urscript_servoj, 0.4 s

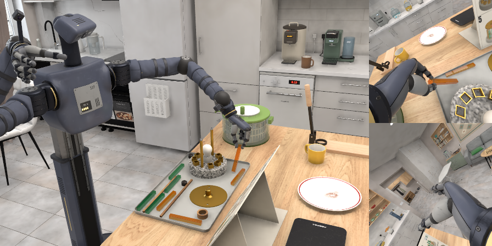R joints 87 63 -28 119 39 -95 124, 518 -380 647, 95 29 -13, 30 -95 5, 96, tips 15 -12 123, 21 106 124, 4 106 125, -13 107 122, -28 104 102. L joints 87 64 -106 86 72 -34 51, 627 388 101, 6 -24 -97, -97 -23 0, 3, tips 16 -34 125, 16 -60 126, 6 -44 68, -10 -41 60, -21 -40 55. Torso joints 790. Camera 1409 -892 866, -60 70 -40, 77 63 -6
servoj([1.5121, 1.1081, -0.4866, 2.0743, 0.6726, -1.6550, 2.1567]) # right
rq_move(0) # right
set_thumb([0.015, -0.012, 0.123]) # right
set_index([0.021, 0.106, 0.124]) # right
set_middle([0.004, 0.106, 0.125]) # right
set_ring([-0.013, 0.107, 0.122]) # right
set_little([-0.028, 0.104, 0.102]) # right
servoj([1.5226, 1.1219, -1.8583, 1.4934, 1.2563, -0.5959, 0.8924]) # left
rq_move(247) # left
set_thumb([0.016, -0.034, 0.125]) # left
set_index([0.016, -0.060, 0.126]) # left
set_middle([0.006, -0.044, 0.068]) # left
set_ring([-0.010, -0.041, 0.060]) # left
set_little([-0.021, -0.040, 0.055]) # left
set_torso([0.790])

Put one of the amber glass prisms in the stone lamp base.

servoj([1.5105, 1.1088, -0.4864, 2.0747, 0.6720, -1.6541, 2.1576]) # right
servoj([1.6011, 1.1620, -1.7934, 1.5286, 1.3592, -0.7134, 0.8098]) # left
rq_move(255) # left
set_thumb([0.016, -0.040, 0.123]) # left
set_index([0.017, -0.054, 0.124]) # left
